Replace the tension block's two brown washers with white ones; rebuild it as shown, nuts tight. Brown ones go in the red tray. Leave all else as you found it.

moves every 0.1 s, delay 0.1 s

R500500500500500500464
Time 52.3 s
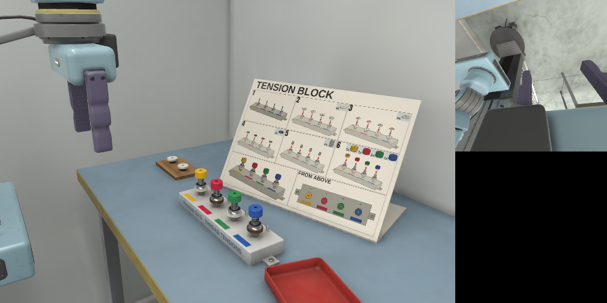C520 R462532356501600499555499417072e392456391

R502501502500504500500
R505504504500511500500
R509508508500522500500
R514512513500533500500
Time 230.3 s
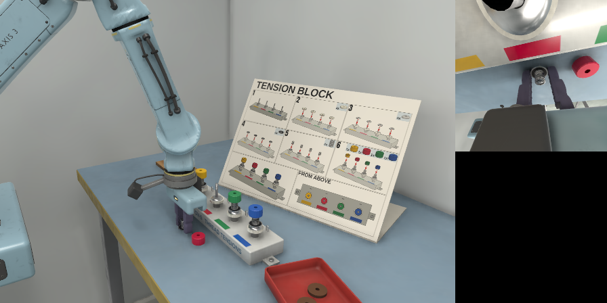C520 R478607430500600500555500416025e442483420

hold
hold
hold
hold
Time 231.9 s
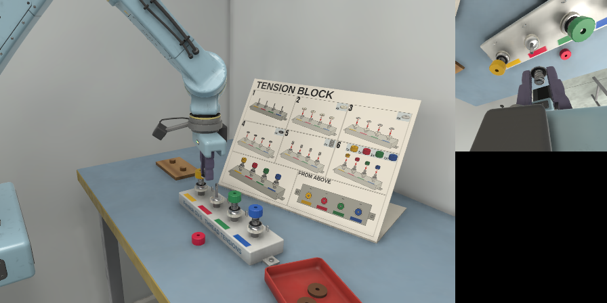C520 R492580439500600500531500405023e433476424

R505509503
R502509501
R500506500
hold
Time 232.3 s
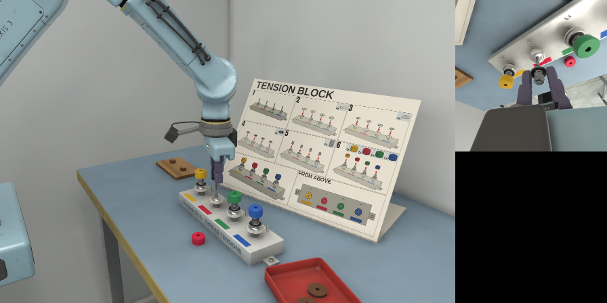C520 R496584441500600500527500404023e437479426

hold
hold
hold
R500502500
R501504500
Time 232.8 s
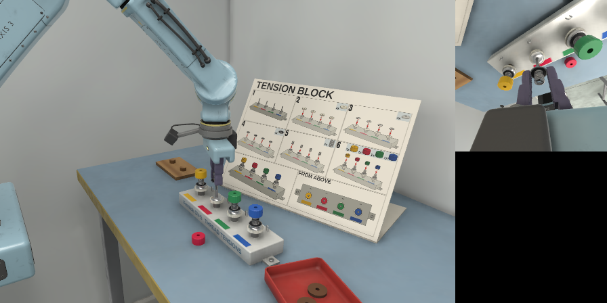C520 R496584441500600500527500404023e437480426

R501505500
R500505500
hold
hold
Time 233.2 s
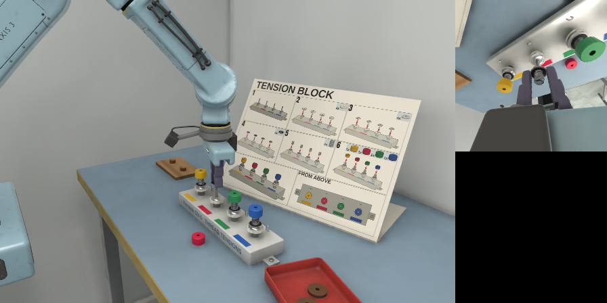C520 R496586441500600500527500404023e438480426

hold
hold
hold
R500506500
R500511500
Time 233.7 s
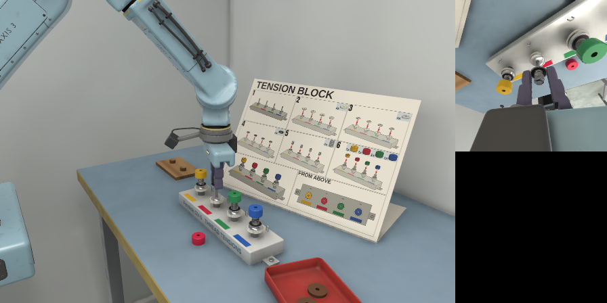C520 R496586441500600500527500404023e438481426

R500513500
R500512500
R500511500
R500507500500500500510
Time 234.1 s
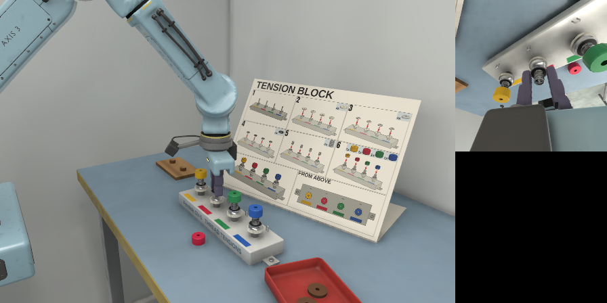C520 R496591441500600500527500404023e441483427

hold
hold
hold
hold
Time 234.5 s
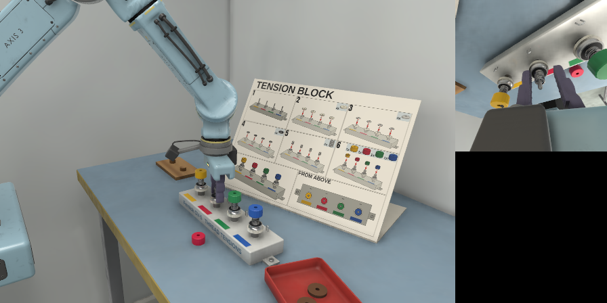C520 R496593441500600500527500404033e441484427

hold
R499494501
R495489502
R484490499
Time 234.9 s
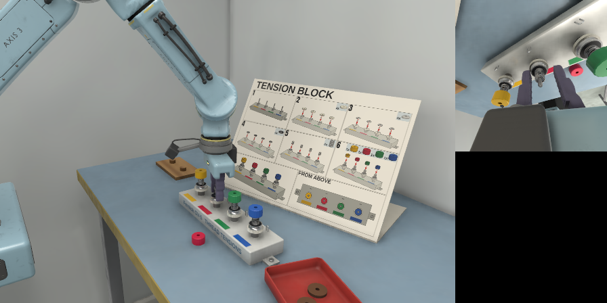C520 R496592442500600500527500404033e441483427

R474496494500500500503
R477500484500496500500
R485502473500490500500
R494504461500484500500
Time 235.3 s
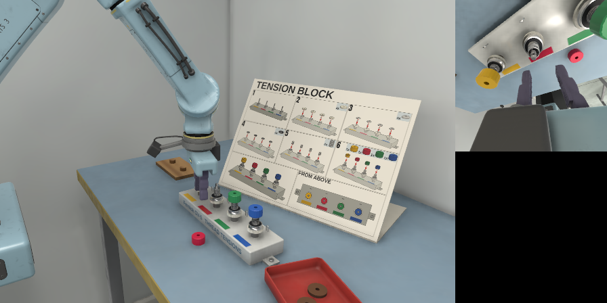C520 R487590437500600500531500405036e436478425

R498507455500481500500
R500512461500484500500
R500517475501490500500
R500516489500495500500
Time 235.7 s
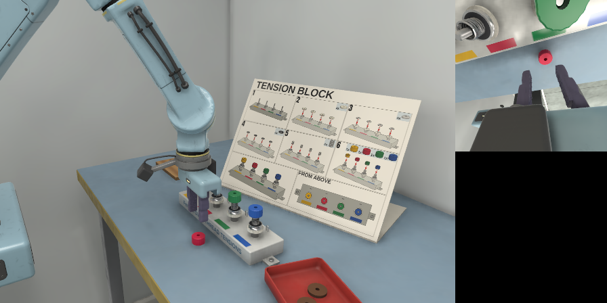C520 R486594420500600500553500415036e437478413

R500513496
R500507500
hold
hold
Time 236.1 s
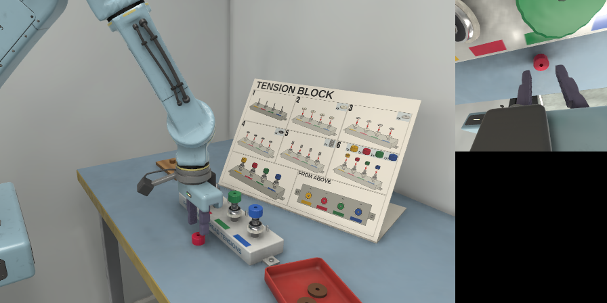C520 R486599418500600500555500417036e441481411

hold
R500500500
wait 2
R500506500
R500512500
R500515500
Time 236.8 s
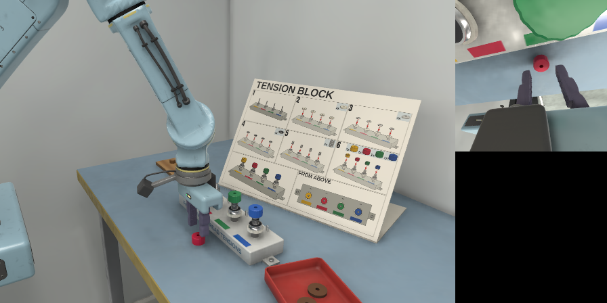C520 R486600418500600500555500417036e441481411

R500515499
R501511498
R502506497
hold
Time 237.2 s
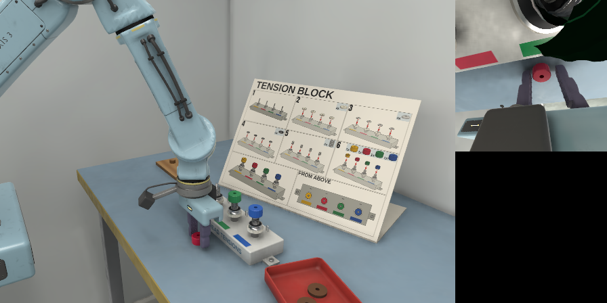C520 R486606418500600500555500417036e445485411

hold
R500500500500500500464
hold
hold
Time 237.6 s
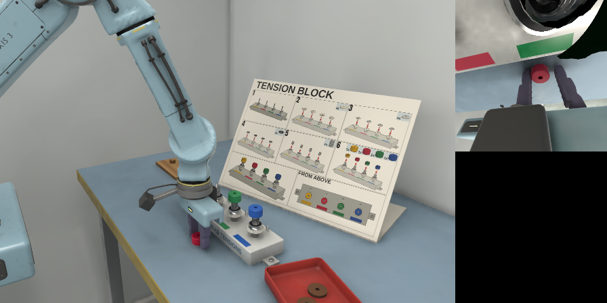C520 R487606417500600500555500417030e446485411

hold
hold
hold
hold
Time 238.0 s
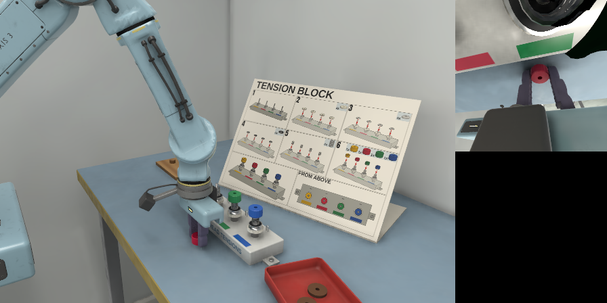C520 R487606417500600500555500417026e446485411

hold
R500493500500498500500
R501484500500495500500
R500472500500486500500
R500463500501476500500
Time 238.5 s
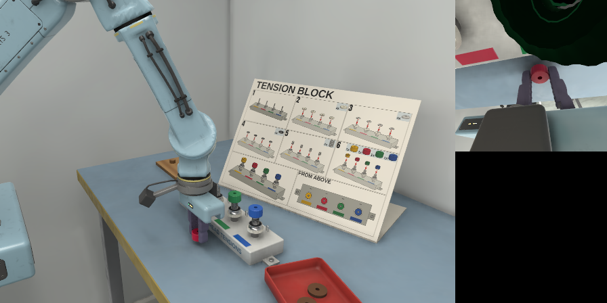C520 R487603417500600500558500419026e444483410

R501457501501466500500
R502457503500460500500
R505467508500455500500
R507480513501450501500
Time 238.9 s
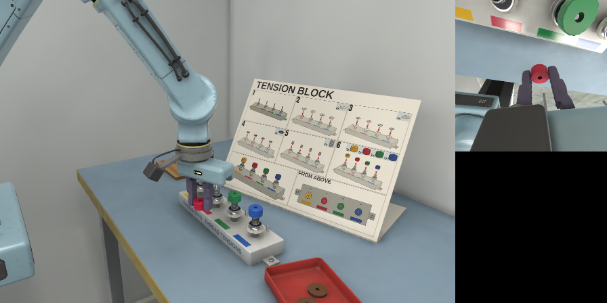C520 R487585418500600500589499454026e434474404

R510492516501448501500
R510499518501448500500
R510501519501448500500
R510500519501447500500
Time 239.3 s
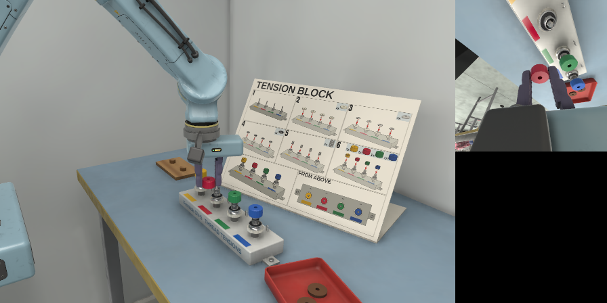C520 R491580424500600500596500528026e435475400

R510500518501449499500
R509501517501452499500
R507503514500462500500
R505505509500474500500
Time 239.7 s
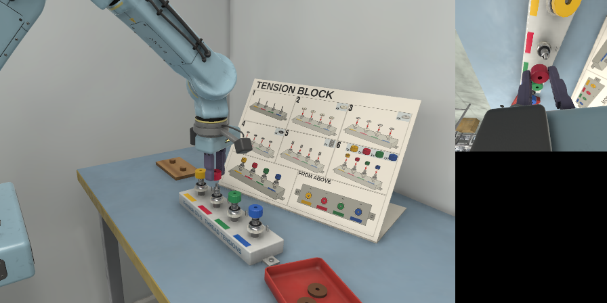C520 R495580432500600500550500587026e440480397

R502508505500486500500
R500509501
R500506501
R500502500
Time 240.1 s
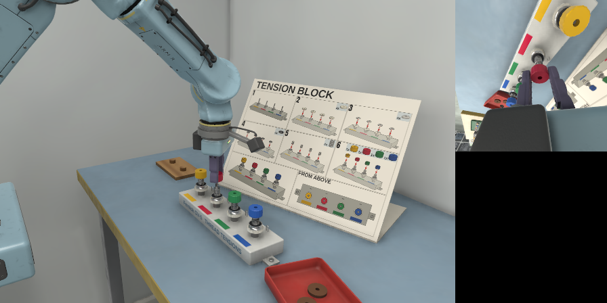C520 R496583435500600500527500596026e443483397

hold
hold
hold
R500503500
R500506500
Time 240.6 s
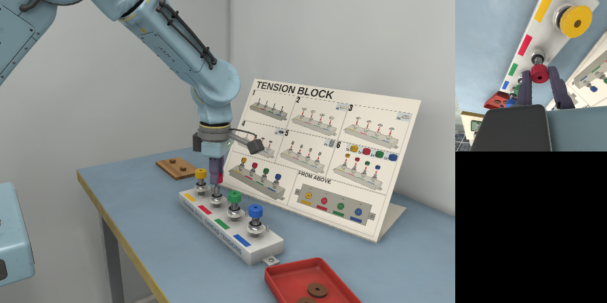C520 R496584435500600500527500596026e443483397

R500507501
R500506501
hold
R500501500
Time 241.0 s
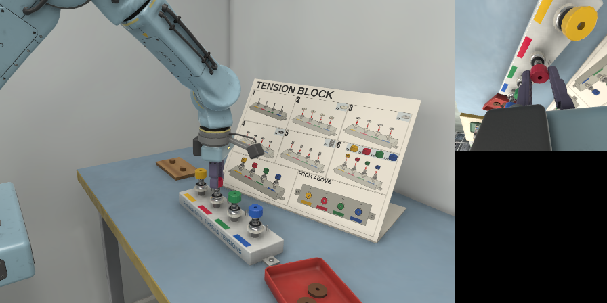C520 R496586435500600500527500596026e445485398

hold
hold
R499501500500512500500
R497501501500526500500
R496501503500539500500
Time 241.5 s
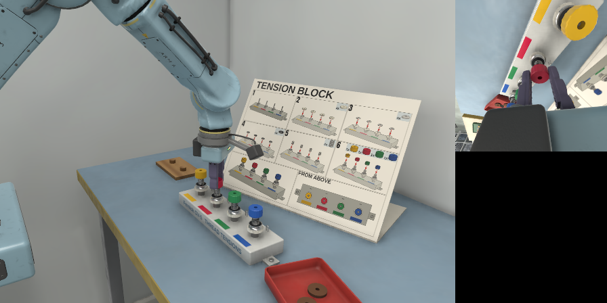C520 R496586435500600500534500594026e444484398

R496501504500549500500
R496501505500554500500
R497501506499556500500e496495518
R498501506499557500500e496497519
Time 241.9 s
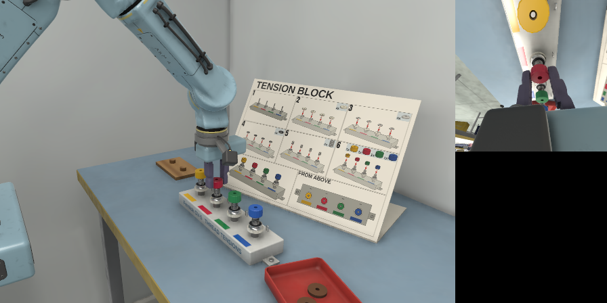C520 R494586437500600500586500551026e442481405

R500501506499557500500e496497522
R501501506499558500500e496498524
R503501506499558501500
R504501505499558501500
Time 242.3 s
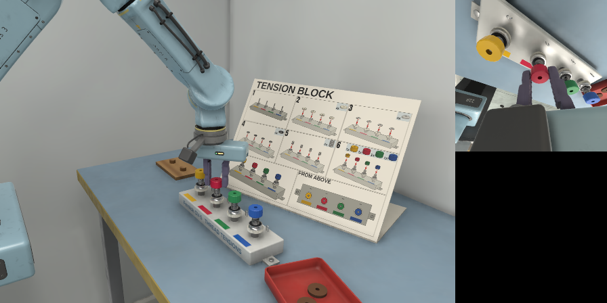C520 R494586439501600500595500468026e440480414

R505501504499558500500
R506501503499559500500
R507501502499558501500
R507501500499557501500
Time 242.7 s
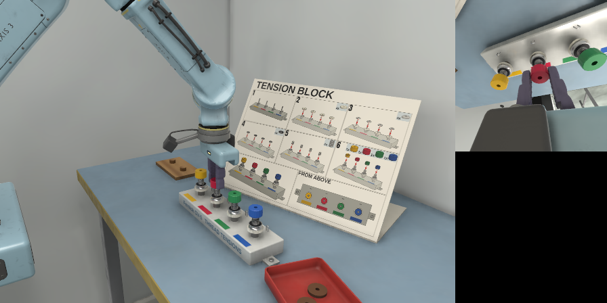C520 R495586441501600500535500406026e438480423

R507501499499558500500
R506501497499558500500
R506501496499558500500
R505501495499558500500
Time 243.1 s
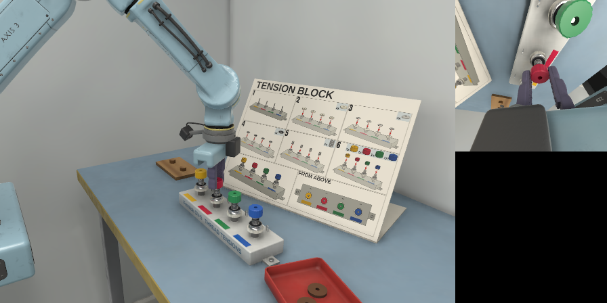C520 R498586441500600501451501413026e438482432

R504501494499558501500
R502501493499558501500
R501501493499558501500
R499501493499558501500
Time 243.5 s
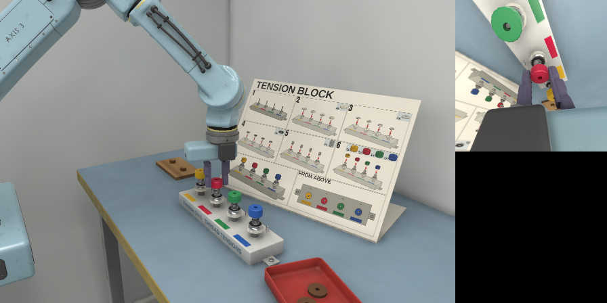C520 R500587439500600501402501482026e436485441

R498501493499557501500
R496501494499558501500
R495501495499558501500
R494500496499558501500
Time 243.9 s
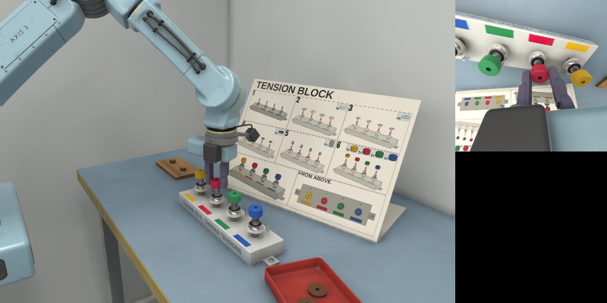C520 R499587437501600501423500564026e434488451

R494500497499558501500
R493500499499558500500
R493500500499557500500
R495500501500546500500
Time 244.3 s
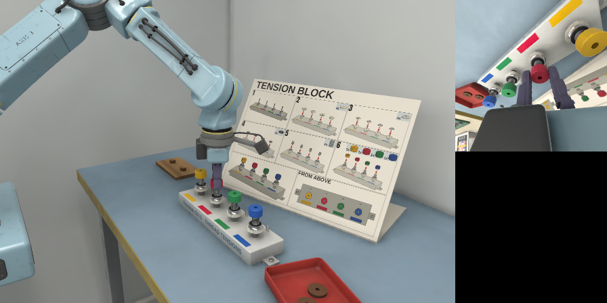C520 R497587435500600500499500600026e432495462

R497500501500530500510e497509511
R498500500499515500500
R499500500
hold
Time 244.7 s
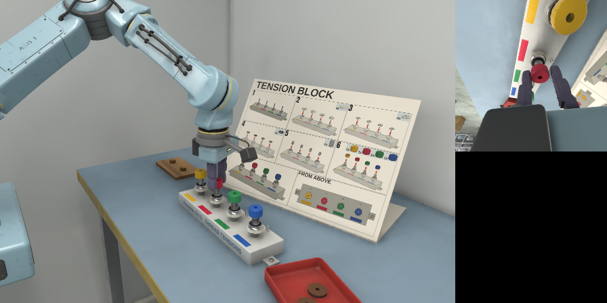C520 R495587436500600500547500588034e430499468

hold
hold
R501500498501488501500
R502500495501474501500
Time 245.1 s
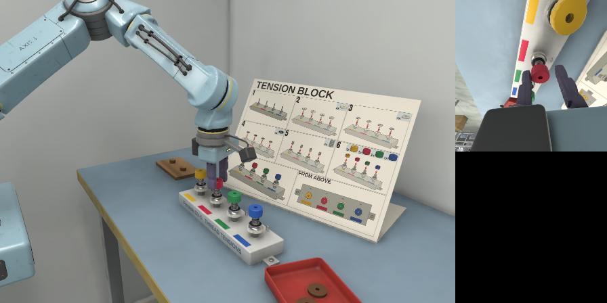C520 R495587436500600500546500589036e430499468

R505500494500459500500
R507500498500447500500
R509499501501443500500
R509499502501442500500
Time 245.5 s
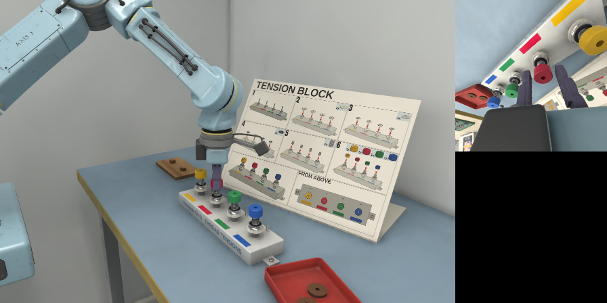C520 R497587434500600500481500598036e433494460

R507500505500442500500
R506501507500442500500
R505500507501443500500
R504499508501442501500
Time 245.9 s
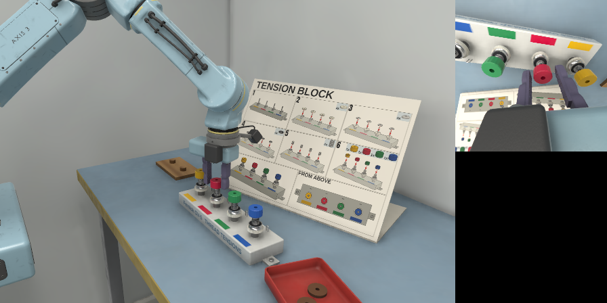C520 R500587436500600500413500549036e435489450

R501500508500442501500
R499500509500443500500
R498500509501442500500
R496500508501442500500
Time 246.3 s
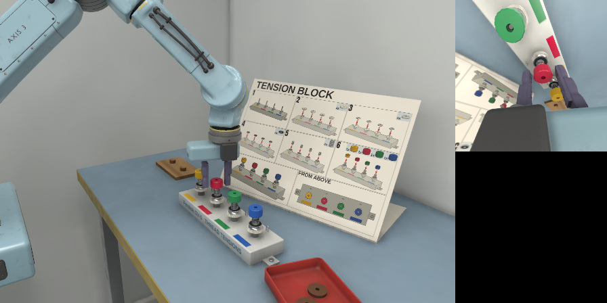C520 R501587440500600500407500464036e437485441

R494500506500442500500
R492500505500442500500
R492500504500441501500
R492500501501442500500
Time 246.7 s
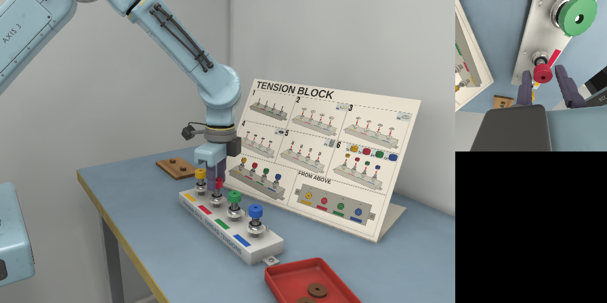C520 R498587443500600500469500405036e438483433

R491500500501443500500
R491500498500442500500
R492500496500443500500
R493500494501442500500
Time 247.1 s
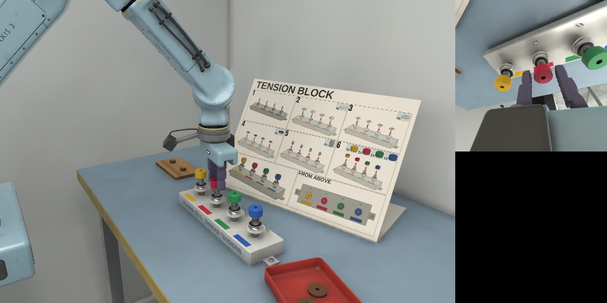C520 R495587442500600500553500415036e438480424

R495500493501442500500
R496500492500442500500
R498500491500441500500
R500500491501441500500
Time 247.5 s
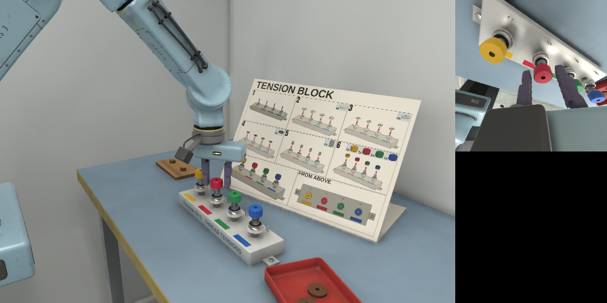C520 R492587439500600500599500486036e439480414

R502500491501443501500
R503500492501445500500
R505500494501446500500
R506500495500447500500
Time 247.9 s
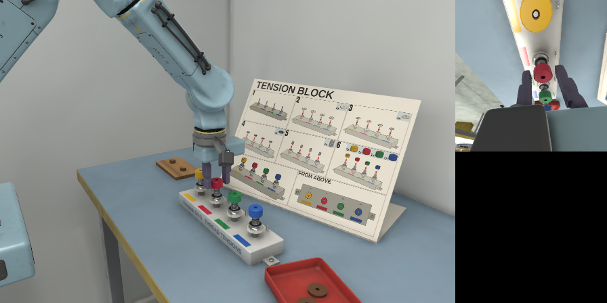C520 R493587435500600500575500566036e442481403

R506500498500458500500
R505500501501471500464
R503500502501484500500
R502500501500494500500
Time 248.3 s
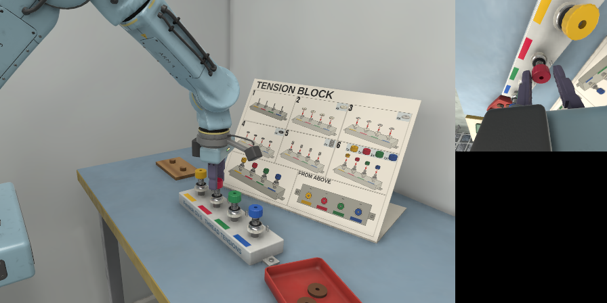C520 R496587435500600500529500596028e444485397

hold
hold
hold
hold
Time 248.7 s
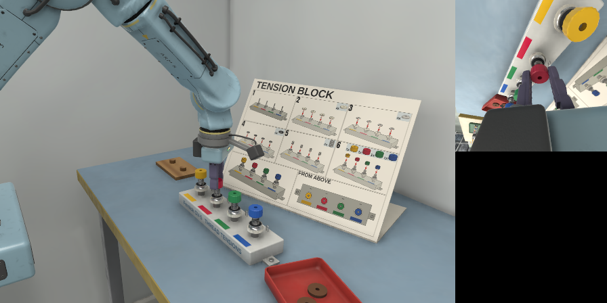C520 R496587435500600500526500596025e445485397

hold
R499500500500512500500
R497500501500526500500
R496500502499540500500
R496500503499550500500
